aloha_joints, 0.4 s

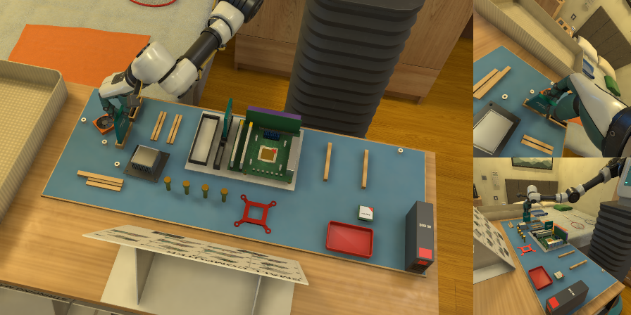R joints 44 24 44 -19 -79 76, 534 -569 113, 1 0 -100, 1 -100 0, 4, tips 15 35 124, 24 55 126, 7 55 126, -10 40 62, -21 40 56. Torso joints 454. Base. Camera 1259 -161 1113, -55 -7 -83, -20 98 5
[0.773, 0.415, 0.760, -0.336, -1.387, 1.329, 0.05, 0.015, 0.035, 0.124, 0.024, 0.055, 0.126, 0.007, 0.055, 0.126, -0.010, 0.040, 0.062, -0.021, 0.040, 0.056, 0.454, 0.000, 0.000, 0.000]

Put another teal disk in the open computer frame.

[0.779, 0.422, 0.790, -0.330, -1.418, 1.311, 0.00, 0.016, 0.048, 0.120, 0.023, 0.050, 0.124, 0.006, 0.048, 0.123, -0.010, 0.040, 0.058, -0.021, 0.041, 0.053, 0.454, 0.000, 0.000, 0.000]
